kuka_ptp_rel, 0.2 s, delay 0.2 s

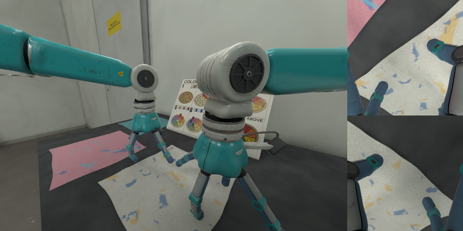R joints 74 38 -77 120 76 -88 -30, 337 -95 39, 2 -2 -100, -61 79 -2, 77, tips 0 -45 124, 96 0 109, 0 46 123, -96 0 108. L joints 85 26 -82 78 -92 79 25, 495 52 40, 1 -1 -100, 73 -68 1, 77, tips 0 45 123, 97 0 108, 0 -45 123, -92 0 112. Torso joints 402. Base. Camera 170 -6 242, 96 -6 -27, -7 -100 0

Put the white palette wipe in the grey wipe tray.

R: PTP_REL {A1 -0.66, A2 -0.30, A3 -0.53, A4 -0.59, A5 -0.78, A6 0.54, A7 -0.18}
L: PTP_REL {A1 -0.55, A2 -0.26, A3 -0.34, A4 -0.41, A5 -0.41, A6 -0.56, A7 -0.20}
L: GRIP(76.4)
